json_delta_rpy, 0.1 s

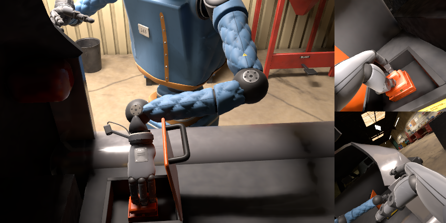R 438 -85 396, -7 99 -15, 99 9 11, 96, tips 17 -13 122, 29 106 124, 6 107 125, -18 107 121. L 617 368 83, 10 15 -98, -67 -72 -18, 10, tips 17 -35 123, 25 -61 124, 6 -61 125, -14 -62 121. Camera 927 748 705, -60 -54 -58, -66 75 -1

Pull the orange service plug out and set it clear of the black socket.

{"right": {"position": {"x": 1.1, "y": 0.2, "z": -0.4}}, "left": {"position": {"x": 0.5, "y": 0.0, "z": 5.4}, "grip": 0.00}}
